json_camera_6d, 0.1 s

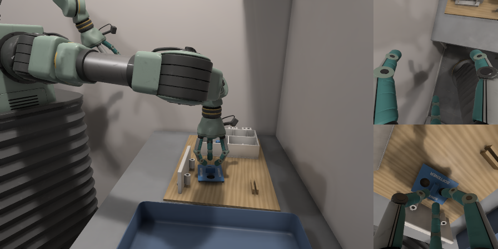R 77 115 790, 1 95 32, -3 32 -95, 28, tips 0 -22 146, 20 11 146, -19 11 146. L -320 -239 985, 33 76 56, 57 31 -76, 142, tips 0 82 147, 71 -41 147, -71 -41 147. Base. Camera 433, -1 -94 -33
{"right": {"position": [0.077, 0.115, 0.790], "rotation": [0.999, 0.005, -0.034, -0.034, 0.321, -0.946], "gripper": 0.028, "thumb": [0.000, -0.022, 0.146], "index": [0.020, 0.011, 0.146], "middle": [-0.019, 0.011, 0.146]}, "left": {"position": [-0.320, -0.239, 0.985], "rotation": [0.753, -0.572, 0.325, 0.567, 0.313, -0.762], "gripper": 0.142, "thumb": [0.000, 0.082, 0.147], "index": [0.071, -0.041, 0.147], "middle": [-0.071, -0.041, 0.147]}, "base": [0.000, 0.000, 0.000]}

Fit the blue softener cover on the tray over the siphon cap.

{"right": {"position": [0.077, 0.118, 0.791], "rotation": [0.999, 0.004, -0.037, -0.036, 0.321, -0.946], "gripper": 0.034, "thumb": [0.000, -0.026, 0.146], "index": [0.023, 0.013, 0.146], "middle": [-0.023, 0.013, 0.146]}, "left": {"position": [-0.320, -0.239, 0.984], "rotation": [0.754, -0.571, 0.325, 0.566, 0.313, -0.762], "gripper": 0.142, "thumb": [0.000, 0.082, 0.147], "index": [0.071, -0.041, 0.147], "middle": [-0.071, -0.041, 0.147]}, "base": [0.000, 0.000, 0.000]}
